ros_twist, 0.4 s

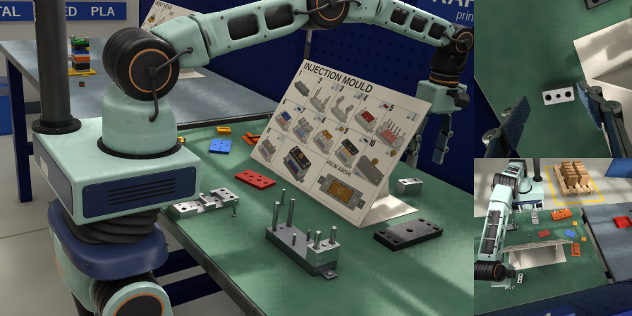R 713 -112 104, 0 0 -100, -99 12 0, 72. Base. Camera -319 -814 548, 52 76 -39, 84 -54 8

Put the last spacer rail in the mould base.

twist: {linear: {x: -0.005, y: 0.041, z: -0.063}, angular: {x: -0.01, y: 0.01, z: -0.17}}
gripper: {position: 0.072}
cmd_vel: {linear: {x: 0.000, y: 0.000}, angular: {z: 0.000}}
